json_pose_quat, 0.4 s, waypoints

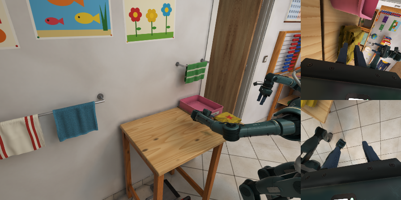R 388 -151 168, 8 8 -99, 71 -71 0, 60. L 512 257 73, 1 -91 -40, 0 -40 91, 18. Base. Camera -198 1265 762, 77 -48 -43, -52 -85 1
{"right": {"position": [0.388, -0.151, 0.168], "rotation": [0.020, -0.923, -0.381, -0.054], "gripper": 0.060}, "left": {"position": [0.512, 0.257, 0.073], "rotation": [0.545, 0.838, 0.002, 0.003], "gripper": 0.018}, "base": [0.000, 0.000, 0.000]}

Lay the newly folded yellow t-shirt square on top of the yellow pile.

{"left": {"position": [0.503, 0.222, 0.063], "rotation": [0.545, 0.838, 0.003, 0.002], "gripper": 0.015}}
